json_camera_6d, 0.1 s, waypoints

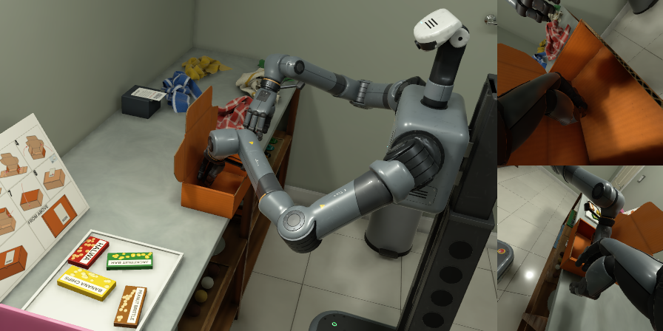R 41 -106 1738, -10 85 51, -48 41 -78, 34, tips 17 22 123, 26 72 125, 6 72 124, -15 72 121. L -123 48 1656, -42 78 46, -12 46 -88, 0, tips 16 -41 122, 24 -52 125, 6 -51 125, -13 -51 121. Base. Camera 1723, 11 -86 -51
{"right": {"position": [0.041, -0.106, 1.738], "rotation": [0.875, 0.319, -0.365, -0.475, 0.414, -0.777], "gripper": 0.034, "thumb": [0.017, 0.022, 0.123], "index": [0.026, 0.072, 0.125], "middle": [0.006, 0.072, 0.124], "ring": [-0.015, 0.072, 0.121]}, "left": {"position": [-0.123, 0.048, 1.656], "rotation": [0.902, 0.421, 0.098, -0.119, 0.460, -0.880], "gripper": 0.000, "thumb": [0.016, -0.041, 0.122], "index": [0.024, -0.052, 0.125], "middle": [0.006, -0.051, 0.125], "ring": [-0.013, -0.051, 0.121]}, "base": [0.000, 0.000, 0.000]}

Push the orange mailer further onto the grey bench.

{"right": {"position": [0.040, -0.106, 1.738], "rotation": [0.878, 0.316, -0.360, -0.470, 0.417, -0.778], "gripper": 0.035, "thumb": [0.017, 0.021, 0.124], "index": [0.026, 0.072, 0.125], "middle": [0.006, 0.072, 0.124], "ring": [-0.015, 0.072, 0.121]}, "left": {"position": [-0.124, 0.048, 1.656], "rotation": [0.904, 0.417, 0.095, -0.119, 0.459, -0.880], "gripper": 0.001, "thumb": [0.017, -0.042, 0.122], "index": [0.024, -0.050, 0.125], "middle": [0.006, -0.050, 0.124], "ring": [-0.013, -0.051, 0.121]}, "base": [0.015, 0.000, -0.001]}
